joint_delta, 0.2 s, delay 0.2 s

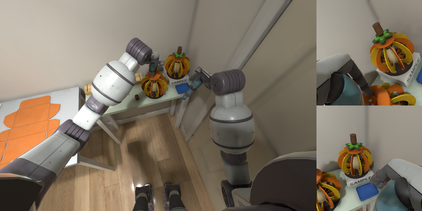R joints 10 13 1 133 15 -93 49, 537 -196 211, 12 46 -88, 88 -46 -12, 119, tips 21 -14 152, 30 130 154, 6 130 155. L joints 44 18 -40 104 20 -83 27, 688 -14 188, 1 0 -100, -95 31 -1, 9, tips 21 -38 153, 23 -79 155, 9 -56 78. Torso joints 554. Base. Camera 115 -4 758, 51 -3 -86, -6 -100 0

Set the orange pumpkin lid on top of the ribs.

L493500498494495512499491t500493498i501506499m500500500 B500500500
